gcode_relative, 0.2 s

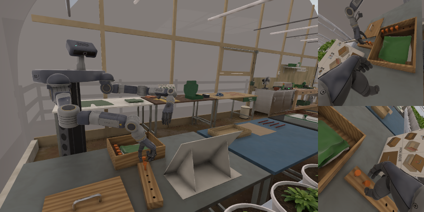R 645 -156 103, -11 -13 -98, 64 75 -18, 35, tips 14 22 124, 24 72 125, 6 72 125, -10 40 66, -21 39 60. L 614 230 199, -1 0 -100, -9 100 0, 58, tips 15 -10 124, 21 -83 125, 4 -84 125, -13 -84 122, -28 -85 109. Base. Camera 1006 -855 589, -37 90 -23, 92 39 3

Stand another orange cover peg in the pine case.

T1 G91 G1 X0.7 Y-1.4 Z-2.3 A0.0 B0.0 C0.0 S32.9
T1 M100 (thumb) 0.4 2.5 0.0
T1 M100 (index) 0.0 -2.0 0.0
T1 M100 (middle) 0.0 -2.5 0.0
T2 G91 G1 X0.0 Y0.0 Z0.0 A0.0 B0.0 C0.0 S58.9
